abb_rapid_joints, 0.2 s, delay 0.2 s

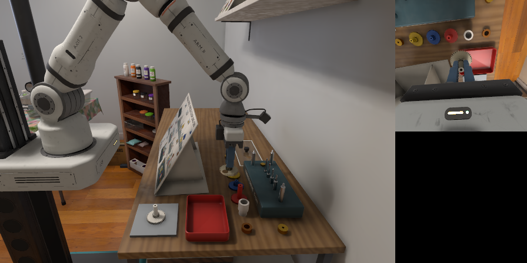R joints 12 34 104 1 42 -11, 577 -109 973, 0 1 -100, -4 -100 -1, 11. Torso joints 568. Base. Camera 459 -706 1324, 4 92 -39, 100 -4 1
MoveAbsJ [12.2,34.1,104.3,1.0,41.8,-10.9], vmax, fine, tool0;
g_MoveTo 11.1;
Set_torso [567.8];
Set_base [0.0,0.0,0.0];

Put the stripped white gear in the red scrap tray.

MoveAbsJ [19.7,35.2,113.9,0.4,31.3,-17.9], vmax, fine, tool0;
g_MoveTo 0.1;
